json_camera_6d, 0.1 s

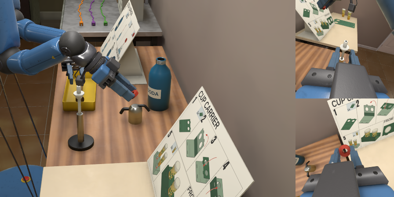R -54 -18 1257, 73 62 27, -9 48 -87, 32. L -249 -68 1466, 22 69 -69, -97 8 -23, 30. Base. Camera 894, 4 -87 -48
{"right": {"position": [-0.054, -0.018, 1.257], "rotation": [0.674, -0.618, -0.405, -0.086, 0.479, -0.873], "gripper": 0.032}, "left": {"position": [-0.249, -0.068, 1.466], "rotation": [0.106, -0.720, -0.686, -0.970, 0.078, -0.231], "gripper": 0.030}, "base": [0.000, 0.000, 0.000]}

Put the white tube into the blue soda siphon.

{"right": {"position": [-0.054, -0.018, 1.257], "rotation": [0.674, -0.618, -0.405, -0.086, 0.479, -0.873], "gripper": 0.027}, "left": {"position": [-0.247, -0.063, 1.459], "rotation": [0.105, -0.720, -0.686, -0.970, 0.077, -0.230], "gripper": 0.030}, "base": [0.000, 0.000, 0.000]}
